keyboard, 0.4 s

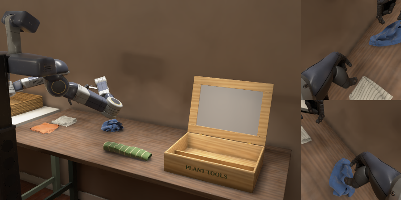R -285 575 1964, 1 100 8, 12 -8 99, 24, tips 15 20 124, 15 74 125, 6 43 74, -10 40 66, -21 39 60. L -512 573 2091, 7 100 5, -79 9 -61, 24, tips 14 -19 124, 15 -74 125, 7 -44 74, -10 -40 66, -22 -39 59. Base. Camera 1538, 1 25 97, 100 -2 0

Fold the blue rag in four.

R> d1 s1 x1 L> d1 s1 x1 B 3 -101 0.1
